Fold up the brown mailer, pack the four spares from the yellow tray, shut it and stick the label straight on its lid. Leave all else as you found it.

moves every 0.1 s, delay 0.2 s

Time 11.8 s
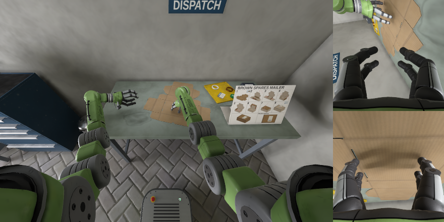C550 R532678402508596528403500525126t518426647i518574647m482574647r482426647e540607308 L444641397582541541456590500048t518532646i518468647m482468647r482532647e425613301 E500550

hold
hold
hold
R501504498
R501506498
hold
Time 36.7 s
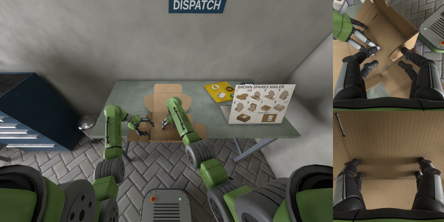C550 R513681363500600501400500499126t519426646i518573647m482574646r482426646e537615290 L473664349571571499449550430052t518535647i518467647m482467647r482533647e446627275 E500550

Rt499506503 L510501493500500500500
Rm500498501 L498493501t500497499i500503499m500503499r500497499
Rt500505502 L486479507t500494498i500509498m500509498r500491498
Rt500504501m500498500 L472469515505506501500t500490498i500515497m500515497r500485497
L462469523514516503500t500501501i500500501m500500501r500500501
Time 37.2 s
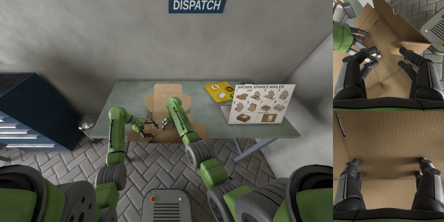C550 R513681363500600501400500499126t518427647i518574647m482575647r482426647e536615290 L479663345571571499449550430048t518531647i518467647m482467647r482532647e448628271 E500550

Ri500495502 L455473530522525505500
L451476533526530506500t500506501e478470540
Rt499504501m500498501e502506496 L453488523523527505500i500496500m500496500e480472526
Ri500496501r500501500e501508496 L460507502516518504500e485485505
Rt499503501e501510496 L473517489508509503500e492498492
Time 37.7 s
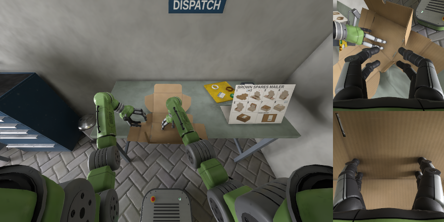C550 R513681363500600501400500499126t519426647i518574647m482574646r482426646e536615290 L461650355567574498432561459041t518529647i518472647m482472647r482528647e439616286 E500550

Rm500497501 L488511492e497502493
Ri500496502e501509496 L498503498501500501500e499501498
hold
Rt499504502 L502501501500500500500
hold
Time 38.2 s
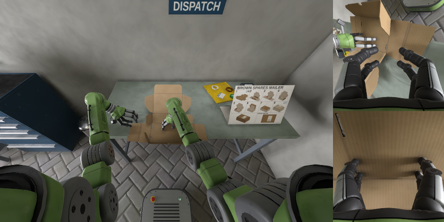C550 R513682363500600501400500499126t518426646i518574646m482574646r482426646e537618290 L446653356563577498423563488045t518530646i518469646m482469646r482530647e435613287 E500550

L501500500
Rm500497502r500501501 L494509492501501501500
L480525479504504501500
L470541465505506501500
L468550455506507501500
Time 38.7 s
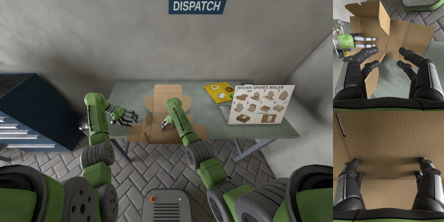C550 R513682363500600500400500499126t519426647i518574647m482574646r482426646e537618290 L445655355563578498423562489045t518530646i518469646m482469646r482530647e435614285 E500550

L476553461505506501500
Re501508496 L488552480e500518487
Rt499503501 L505540496e503511496
Ri500497502e501504496 L522523501e510511494
L528496501
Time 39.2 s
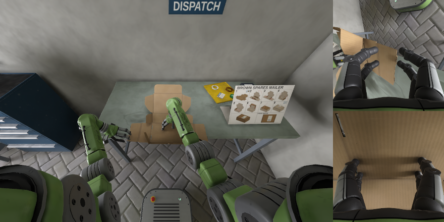C550 R513682363500600501400500499126t518426647i518574647m482574647r482426647e537618290 L432679338562578499422563502045t518530646i518469646m482469646r482530647e434627274 E500550

L521467500
Ri500497501m500496501 L515449505500500500500
L515446513499500498500
L520449519499500495500
L525453522500500493500
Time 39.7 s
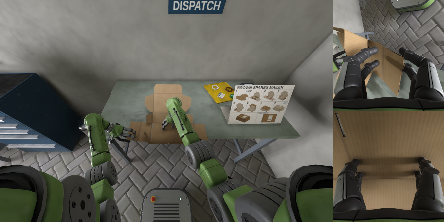C550 R513682363500600501400500499126t518426647i518574647m482574647r482426647e536617290 L441673338561579499421561502045t518530646i518469646m482469646r482531647e438625271 E500550

Ri500497501 L532458522500501492500
Rr500502501 L538462522500500492500r500499499
Rt499504502 L542470517499500491500
Ri500497501e501507496 L543477510500500488500e508492504
L544485504500500486500
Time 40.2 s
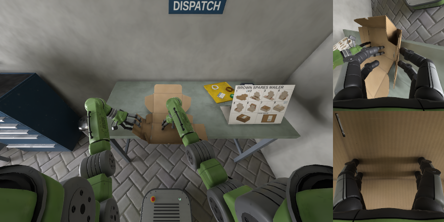C550 R513682363500600501400500499126t518426646i518574647m482574647r482426647e537617290 L456650348570572499428570501046t518531646i518469646m482469646r482531647e440612278 E500550

L544492501500500485500t500499500
L545499500500500485500
L544506500500500484500
L543514499499500484500r500498500
Rt500503501 L541520499499500485500
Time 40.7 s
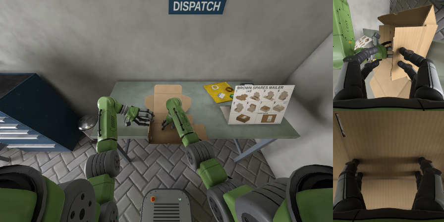C550 R513682363500600501400500499126t518426647i518574646m482574647r482426647e537618290 L476642351583556498444583501045t518531646i518469646m482469646r482531646e444613278 E500550

L518511500500499494500
L479491501501499508500t500501500
Rr500503500 L449481502501500519500r500501500
Rt499503501 L438488502500500523500
L441500502500500522500
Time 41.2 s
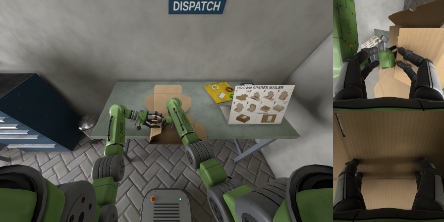C550 R513682363500600501400500499126t519426647i518574646m482574646r482426647e536617290 L489645350591542498458591501043t518528646i518469646m482469646r482530646e446618276 E500550

Rr500502501 L448510501500500518500
L455514501500500513500
L461513501
L467501501500500505500
Ri500497502 L473482501500500506500
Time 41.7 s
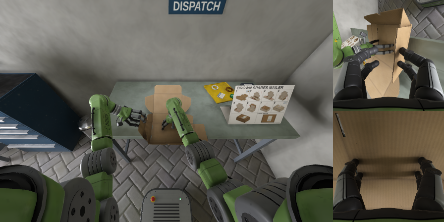C550 R513682363500600501400500499126t518426646i518574646m482574646r482426646e537617290 L460646351573569499431573501045t518530646i518469646m482469646r482530646e440610279 E500550

L481474501500500506500
L491483501
L498494501
Rr500502501
hold
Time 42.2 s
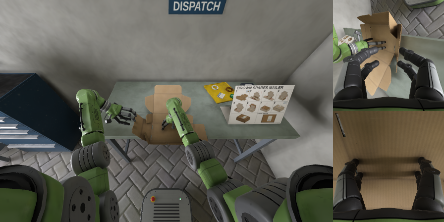C550 R513682363500600501400500499126t518426647i518574647m482574646r482426646e537618290 L447641351567574499426567501045t518530646i518469646m482469646r482530646e436603282 E500550

Ri500497501
hold
Rr500502502 L515497502501500508500t500506500i500494500m500494500r500506500
L538491505504499522500t500512500i500488500m500488500r500512500
R503508495t500507500i500494500m500493500r500507500 L557490505507497531500t500516500i500483500m500483500r500517500
R503494495t500512500i500489500m500488500r500512500 L565496502509497532500t500515500i500485500m500484500r500516500
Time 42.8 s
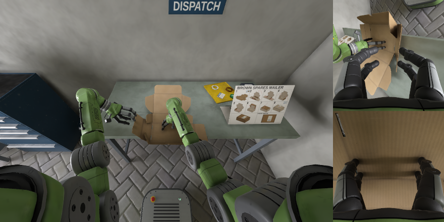C550 R513682363500600501400500499126t518426646i518574647m482574646r482426646e537618290 L447640351566575499425566501045t518531646i518469646m482469646r482531646e437603282 E500550

R508476492500497504500t500512500i500488500m500487500 L563509500507497528500i500490500m500490500
R516457489501494511500t500510500i500488500m500488500r500511500 L558521500506498522500r500505500
R529453485502489517500t500507500i500489500m500488500r500510500 L552531500505498518500
R541459483505483521500t500505500i500489500m500488500r500511500 L546539501505499517500
R551474490510476522500t500505500i500488500m500488500r500511500 L534544502502499513500
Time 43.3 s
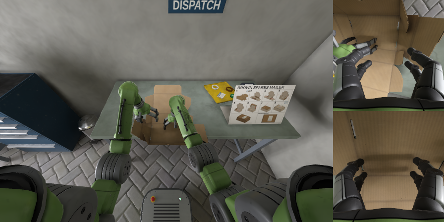C550 R516673359493600500400493495107t518439647i518562647m482560647r482438647e539616284 L477643352519597512402519503084t518550646i518450647m482450647r482550646e456611274 E500550

R556493505516468520500t500505500i500489500m500488500r500511500 L518549503497500507500
R558506516521462519500t500507500i500489500m500488500r500511500 L505551503492500502500
R558510519524461518500t500508500i500490500m500495500r500511500e520505509 L499554503490500500500e502513513
R556509518525462518500t500509500i500495500m500495500r500504500 L498546501492500499500
R552509516523464517500t500509500i500496500r500505500 L498533499495500499500
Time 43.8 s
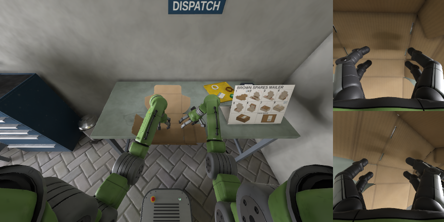C550 R540663360456589508422467447082t518448647i518545647m482543647r482454647e556619279 L491665355500599510400499502084t518550646i518450647m482450647r482550646e465620278 E500550

R543510517520470514500t500509500 L499521499498500500500
R523521522513482508500t500507500i500484498m500484498r500517498 L499519498499500500500
R505530528506493502500t500501500i500499500m500499500r500501500 L499517499499500500500
R497526523502498499500t500501500 L498518498
R496515514 Li500498501m500498500
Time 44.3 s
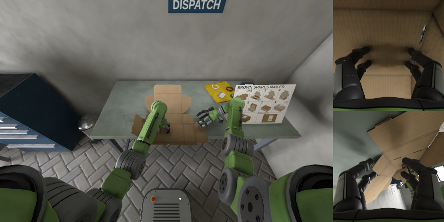C550 R562669369429570505473479406060t518461647i518537647m482536646r482464647e575613297 L491680355500600502400500502083t518550646i518451646m482451646r482550646e465623281 E500550

R497507507 Li500497501r500499501
hold
Lt500500501i500497502m500497501r500499502
hold
Li500496502
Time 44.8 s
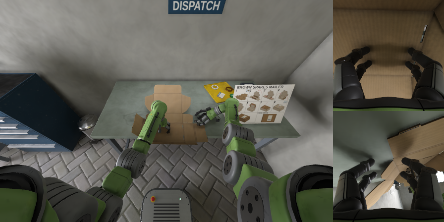C550 R562676377429570505475481405060t518462647i518538647m482537647r482462647e578610307 L491681356501600501400501502084t518551646i518451646m482451646r482551646e466623283 E500550

hold
R499502502 Lm500496501
R498503503 Li500495501
R498503505 Li500495502m500496500r500499502
hold
R499501503
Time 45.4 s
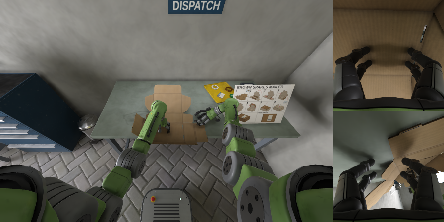C550 R562676377429571505474481405060t518462647i518538647m482537647r482462647e577610307 L491680356501600501400501502083t518550647i518451646m482451647r482551646e466622284 E500550

Li500494502
Li500493501m500501500
R498501502 Lm500502500
R485501502498500500500
R470501502497500500500
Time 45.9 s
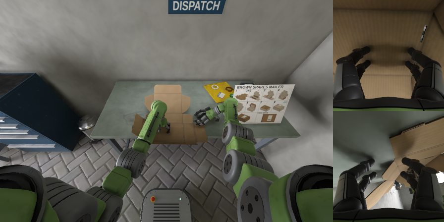C550 R561676378429571505474481405060t518462647i518538647m482537647r482462647e577610307 L491680356501600501400501502083t518551647i518451647m482447647r482551647e466622284 E500550

R461501502496500500500 Li500492501r500499501
R461500501496500500500
R475500496
R492499491 Li500491501
R501495488 Lt500500499
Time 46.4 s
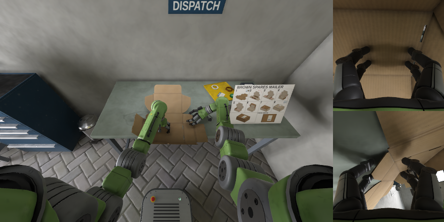C550 R548676378430571502474477406060t518462647i518538647m482537647r482462647e570613306 L491680356500600501400500502084t518551647i518451647m482449647r482550647e466622284 E500550

R502491488r500501499
R499489484 Lm500501500
R497488480r500502499 Lr500500501
R493489478 Li500491501
R489490479r500504500
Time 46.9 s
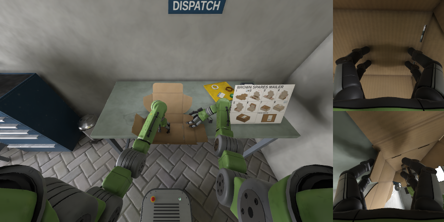C550 R545672369430571502474476406060t518462647i518538647m482537647r482460647e567618297 L491680356501600501400501502084t518550646i518450646m482449647r482550646e466622284 E500550

R484493484r500505500 Li500490501
R481496490r500506500
R479498497 Lr500501502
R478499502r500507499
R478502510
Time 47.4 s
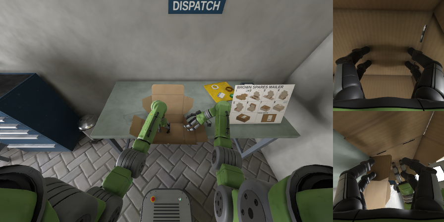C550 R539667360430571502474476406060t518462647i518538647m482537647r482460647e563621286 L491680356501600501400501502084t518550646i518450647m482449647r482550646e466622284 E500550

R479504516 Li500489500
R486504514r500502500
R495501507r500500501
R506491500 Li500489500
R513480496r500498501 Lr500502501
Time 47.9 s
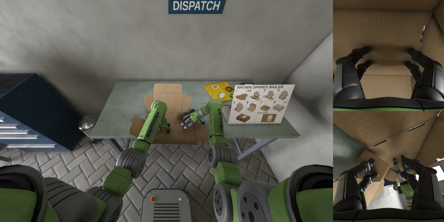C550 R530668364429571501474476406060t518462647i518538647m482537647r482466646e560621289 L491680356500600501400500502084t518550646i518450647m482449647r482550647e466622284 E500550

R517474494498502500500 Li500489500
R519474494494504501500r500498500
R522477494487509502500r500498500
R524480495480514503500r500498500 Li500488500r500503501
R517488497483512502500
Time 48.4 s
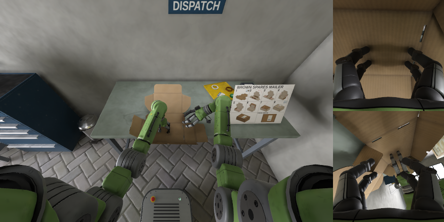C550 R537656361429570501470471409060t518462647i518538647m482537647r482464647e562617287 L491680357500600501400500502084t518550646i518450647m482449647r482550647e466622284 E500550

R508495500491506501500
R502500502
hold
Lr500504501
hold
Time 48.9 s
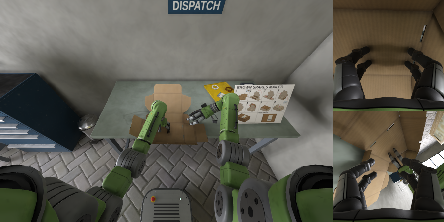C550 R543651359427568498459454421060t518462647i518538647m482537647r482463647e565611288 L491680356500600501400500502084t518550646i518450646m482450647r482550647e466622284 E500550

R501502501498501500500t500502500i500498500m500498500r500502500
R509504495486510501500t500503500i500496500m500496500r500504500 Li500487500
R518508488473521503500t500513497i500481496m500481496r500519496
R522511483465527504500t500504500i500496500m500497500r500503500
R521512480463528505500t500511498i500486497m500486497r500514497e511495493 Lr500505501
R519513479463527505500t500496502i500507502m500507502r500493502e510503490
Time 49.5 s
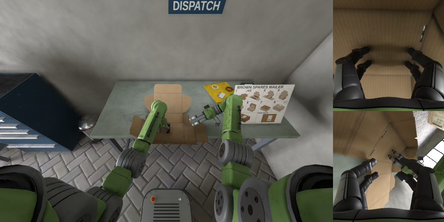C550 R548653355425565496447436444043t518469646i518528645m482528645r482472645e567609287 L491680356500600501400500502084t518550646i518450646m482450647r482550647e466622284 E500550

R517515478463527504500e508509488
R514516477463527504500t500494501e505509485
R511517477463528504500e503509482 Li500486500
R509518476463528504500i500501500e501509480 Le500505498
R507520475465526504500e499508479 Lr500505501e500507498
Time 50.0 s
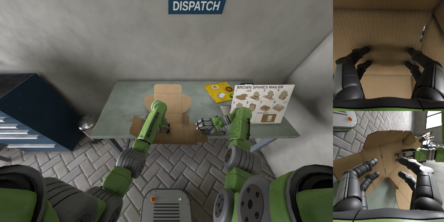C550 R557660343417555496445420523049t518467647i518532647m482532647r482468647e571610281 L491681356500600501400500502084t518550646i518450647m482450647r482550647e466623284 E500550

R501528472475518503500
R491537469486510502500 Lr500506501
R472528481 Li500485499
R456511497
R466495514
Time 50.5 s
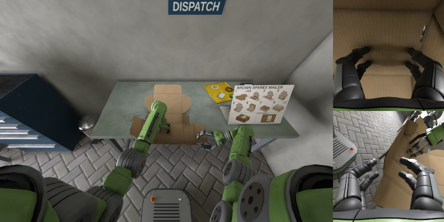C550 R558672329413550501465438570050t518467647i518533647m482533647r482467647e569617270 L491681357501600501400501502084t518550646i518450647m482450647r482550647e466623284 E500550

R486487523
R497483532500500496500 Li500485499r500506500
R494485535499500492500 Lr500507500
R487488535500500489500
R480492530500500489500r500503499
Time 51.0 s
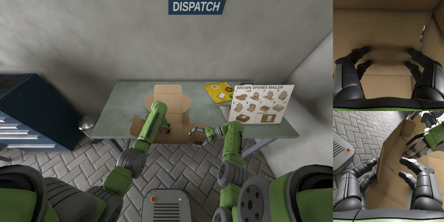C550 R545670336415553501463440571050t518467647i518533647m482533647r482465647e564618269 L491681357500600502400500502084t518550646i518450646m482450647r482550647e466623284 E500550

R478495523500500489500 Lm500499500
R477497515500501489500
R478498508500501492500 Li500484500
R477499501500501495500t500502500r500499500 Lr500507501
R478500494
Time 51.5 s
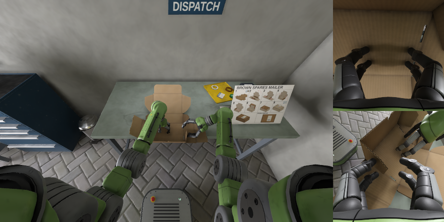C550 R535666347428569501452449571051t518465647i518533647m482533647r482467646e560616275 L491681356501600501400501502084t518550646i518450646m482450647r482550646e466623284 E500550

R479502489500500500500t500503500
R486502492 Li500484499
R496500498
R508488505 Lr500508501
R519475510498501500500
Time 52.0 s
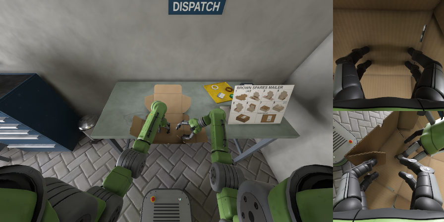C550 R527666344430571501451450571049t518468647i518533647m482533647r482467646e556617269 L491681357501600501400501502085t518550646i518450647m482449647r482550646e466623284 E500550

R528479517492506501500t501500500
R532494523483513503500
R536508529476519505500t500499500e523489540
R539514533472522505500e527494544 Lr500509501e500507497
R539520535472522504500
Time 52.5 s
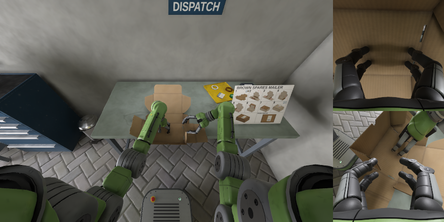C550 R539659351427569499462461584049t519468647i518533647m482533647r482467646e561611277 L491681357501600502400501502085t518550646i518449647m482449647r482550647e466623284 E500550

R537522535474521504500
R527518526482516502500 Li500486499r500509500
R514511514491509500500 L498519497i500487499
R504505505497503499500
R499502502 Li500488499
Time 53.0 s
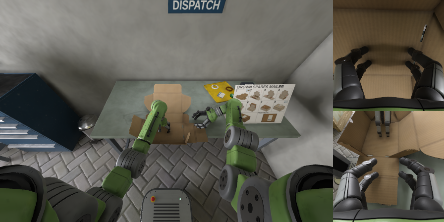C550 R555666364421561496494499600050t518467647i518533647m482533647r482467646e575604299 L491680356500600501400500502087t518550646i518447646m482449647r482552647e465622283 E500550

Lr500506500
Li500489499
Li500490500r500506501
Rt500493501i500506501m500506501r500494501 Lm500501500
Rt500473501i500526501m500526501r500474501 Li500491500
Rt500450493i500550494m500550494r500450494
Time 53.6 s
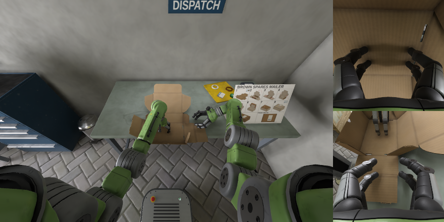C550 R556666365421562496495500600050t518467647i518533647m482533647r482467646e576604301 L491680356501600502400501502087t518550646i518447646m482449646r482552646e466622283 E500550

Rt500443482i500557485m500556485r500444485 Li500492500r500505501
Rt500458481i500547480m500547480r500454481 Li500492501
Rt500478486r500474485 Li500493501
hold
Rt500494494 Li500494501r500504501
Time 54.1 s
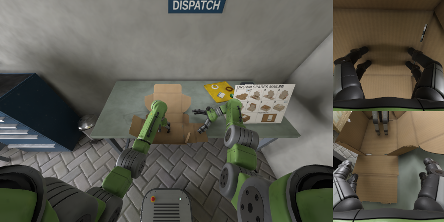C550 R556666365421562497495500600126t518408635i518591637m482590637r482410637e576604301 L491680356500600502400500502087t518550646i518447646m482449646r482552646e466622283 E500550

hold
Rr500499499
R489509502e494512497 Li500495501r500503501e500505497
R476521503500501500500
R466530502 Li500496501
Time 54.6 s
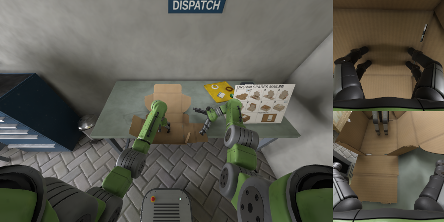C550 R556666365421562496495500600126t518399627i518602629m482602629r482398629e576604301 L491680356501600502400500502087t518550646i518447646m482450646r482552646e466622283 E500550

R465530503 Lr500502501
R470523504500498500500
R478512506500496500500 Li500497502r500501502
R484504505500495500500
R488502500500495500500 Li500498502
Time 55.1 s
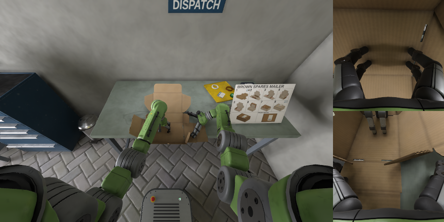C550 R543677366421562496496500600126t518399627i518602629m482602629r482398629e569612300 L491679356501600502400501502087t518550646i518447646m482450646r482552646e466621283 E500550

R492501485501496501500e493516482
R495501467503498503500e492527458 Li500498501r500500501e500507497
R496503459504500504500
R495504472507502505500i500498501 Li500499501r500499501
R493507487508504505500i500497502
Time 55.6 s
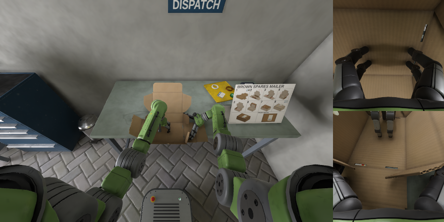C550 R536679360421560492488498599126t518399627i518604627m482602629r482398629e565617295 L491680356501600501400501502086t518550646i518448647m482450646r482552647e466622283 E500550

R490506495504508504500i500496503
R488502498499510505500 Li500500502r500498502
R489496500494507508500
R491493503492502514500 Li500500502r500497502
R492493504494499521500t501501501
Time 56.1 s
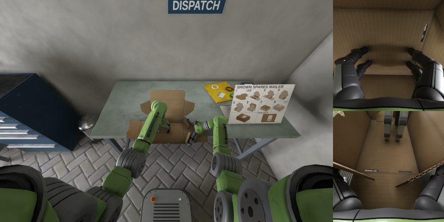C550 R533681353416554506500489599126t518398627i518603628m482602629r482398628e562626279 L491680356501600502400501502086t518550646i518448646m482450646r482553646e465623283 E500550

R493494503497498526500i500498501e514498528 Li500501501r500496501e499505497
R494495503498498527500t501502501
R495495503499498524500t500501500i500499500m500496502r500504502
R497495502499499515500i500501499m500490506r500510506 Li500502502r500495502
R500498501500499505500m500487508r500513509
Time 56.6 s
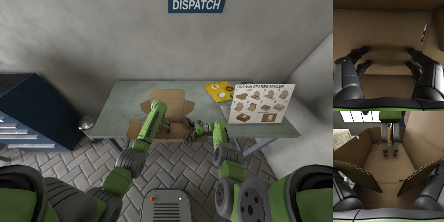C550 R529676353402520503503499600126t519398627i518601630m482602629r482398628e568623290 L491679356501600502400501502086t518550646i518448646m482450646r482552646e465621283 E500550

Rt500501501i500498502m500500501r500501501 Li500503502
Rt500503502i500494504m500500501r500502502 Lr500494502
Ri500494504
Li500504502r500494502
hold
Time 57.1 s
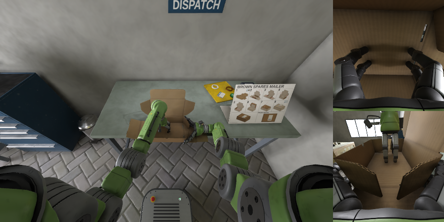C550 R529674354400507502502500600126t518400628i518600630m482597633r482403632e571622297 L491679356500600502400500502087t518550646i518447646m482450646r482552646e466621283 E500550

R499500501i500497502 Li500505502r500493502
Ri500498502
Li500506502
hold
Ri500496503 Lr500492501
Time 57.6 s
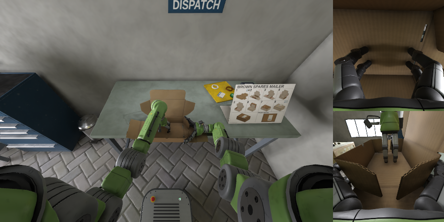C550 R529674354400507502502500600126t518402629i518599631m482596633r482403632e570622296 L491680356501600502400501502087t518550646i518448646m482450646r482552646e466621283 E500550

Li500507502r500492501
Lr500491502
hold
R498500501 Li500508502
Lr500490502
R499500501
Li500509503r500489502
hold
L497509496
L497494496i500507502m500501500r500491501
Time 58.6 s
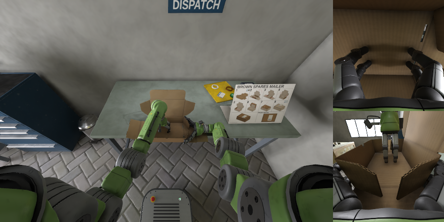C550 R529674353400507502502500600126t518402629i518599631m482596633r482403633e570622296 L491679356501600502400501502086t518550646i518448646m482450646r482552646e466621283 E500550

L498471496501499501500t500495501i500508500m500507500
L500445497506499500500t500489500i500507498m500512500r500493499
L498435494510499499500i500507498m500512500r500491499
L495440492513499498500t500492500i500509499m500505500r500496499
L478458493508500493500i500505500m500505500r500495500
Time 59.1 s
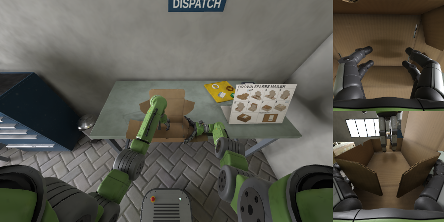C550 R529674352400507502502500600126t518402629i518598632m482596634r482403632e570621294 L491665354500600506400500501070t518543647i518457647m482457646r482542647e465618279 E500550

L454479495498501487500t500500501i500501500m500501500r500499500
L435494497490502483500t500496499i500506499m500508499r500492499
L426498497488502482500t500497500i500502500m500502500r500499500
L425502497491502482500t500495499i500507499m500507499r500493499
R499499498 L429508497495501480500t500500501i500499500m500499500r500502500e464497511
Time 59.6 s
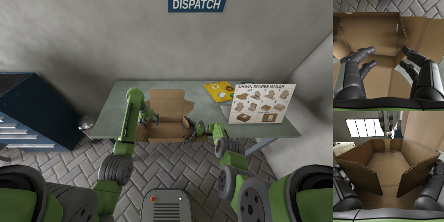C550 R529674353400507502502500600126t518402629i518598632m482596634r482403633e570622295 L472650352520598507402520501057t518537646i518464646m482465646r482534646e456613274 E500550

L434516496498500479500
L436522497499499478500m500497501
L453534499500499484500
L478548500500499492500
L507542499t500500499
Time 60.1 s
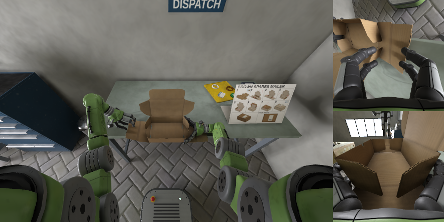C550 R529674353400507502502500600126t518402629i518598632m482596634r482403633e570622294 L441656351552586499414552500055t518536647i518465646m482465646r482535646e437610280 E500550

L528520498
L531498497
L522485495501500502500
L514485495501500506500
L513494497500500512500
